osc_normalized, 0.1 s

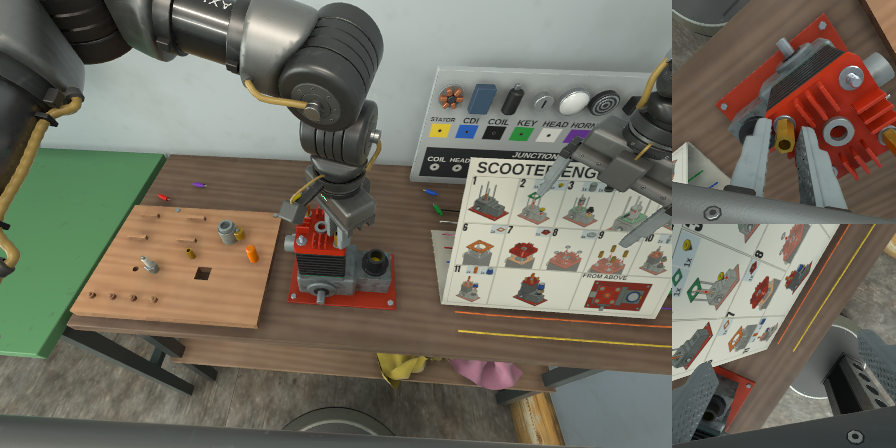R 428 -341 266, 0 0 -100, -76 -65 0, 110. L 427 13 186, 0 0 -100, 80 60 0, 21. Base. Camera 125 3 607, 61 3 -79, 5 -100 0

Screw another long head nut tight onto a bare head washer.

[0.000, 0.000, 0.000, 0.000, 0.000, 0.000, -1.00, 0.000, 0.000, 0.000, 0.000, 0.000, 0.000, 0.98, 0.000, 0.000, 0.000]
